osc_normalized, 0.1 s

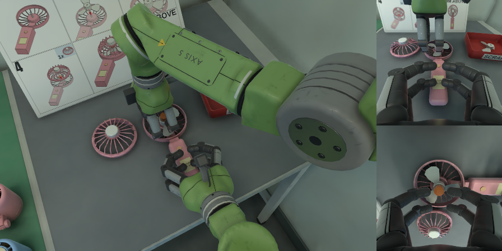R 525 -115 27, 0 0 -100, -97 23 0, 28, tips 18 -22 130, 18 22 130, -18 21 131, -18 -22 130. L 409 -104 44, 86 -26 -44, -29 -96 0, 8, tips 18 12 131, 18 -12 131, -18 -12 130, -18 12 130. Base. Camera 187 67 604, 41 -34 -85, -64 -77 -1

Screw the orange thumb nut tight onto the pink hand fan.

[-0.024, -0.006, 0.003, 0.002, -0.004, 0.370, 0.56, 0.000, 0.000, 0.000, 0.000, 0.000, 0.000, 0.000, 0.000, 0.000, 0.000, 0.000, 0.000, 0.000, 0.000, 0.000, 0.000, 0.000, 0.000, 0.87, 0.000, 0.000, 0.000, 0.000, 0.000, 0.000, 0.000, 0.000, 0.000, 0.000, 0.000, 0.000, 0.000, 0.000, 0.000]
